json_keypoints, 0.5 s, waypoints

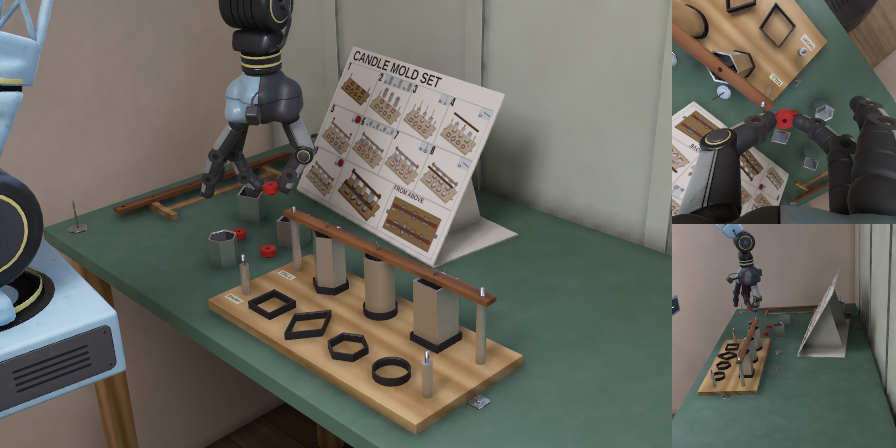R 547 176 172, 0 1 -100, -72 69 0, 19, tips 0 -22 175, 30 94 177, 0 21 177, -30 96 176. Base. Camera -112 -983 719, 50 75 -43, 82 -57 -5
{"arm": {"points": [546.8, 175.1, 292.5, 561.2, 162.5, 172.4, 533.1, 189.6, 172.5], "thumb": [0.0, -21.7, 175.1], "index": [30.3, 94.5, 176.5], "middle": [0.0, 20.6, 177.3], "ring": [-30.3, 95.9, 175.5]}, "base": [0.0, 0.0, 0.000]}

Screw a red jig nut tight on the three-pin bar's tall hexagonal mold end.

{"arm": {"points": [566.2, 147.4, 298.4, 576.8, 140.3, 178.5, 557.0, 154.7, 178.4], "thumb": [0.0, -7.4, 170.0], "index": [30.3, 94.2, 176.7], "middle": [0.0, -2.3, 168.2], "ring": [-30.3, 95.5, 175.7]}, "base": [-0.1, 0.0, 0.000]}
